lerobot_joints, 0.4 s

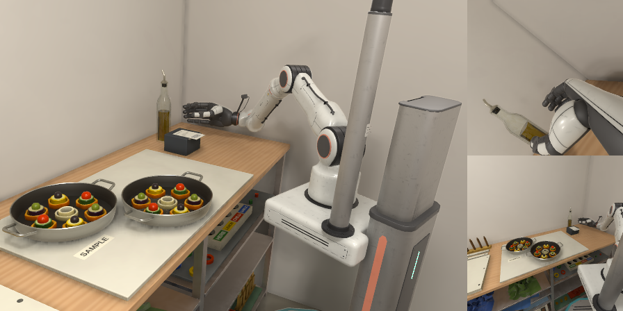R joints 25 61 73 88 82 -71, 859 -65 134, 29 96 0, 96 -29 1, 80, tips 21 16 176, 30 117 178, 5 117 178, -18 118 173, -39 121 155. Torso joints 530. Base. Camera -501 1053 599, 65 -68 -35, -70 -71 8
{"j1.pos": 24.5, "j2.pos": 60.5, "j3.pos": 72.7, "j4.pos": 88.0, "j5.pos": 81.7, "j6.pos": -71.0, "grip.pos": 59, "thumb_x.pos": 21.1, "thumb_y.pos": 15.7, "thumb_z.pos": 176.5, "index_x.pos": 29.8, "index_y.pos": 117.2, "index_z.pos": 178.3, "middle_x.pos": 5.1, "middle_y.pos": 117.4, "middle_z.pos": 178.2, "ring_x.pos": -17.8, "ring_y.pos": 118.3, "ring_z.pos": 173.1, "little_x.pos": -39.1, "little_y.pos": 120.9, "little_z.pos": 155.4, "t1.pos": 530.3, "forward.pos": 0.0, "left.pos": 0.0, "turn_left.pos": 0.0}

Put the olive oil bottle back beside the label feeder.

{"done": true}
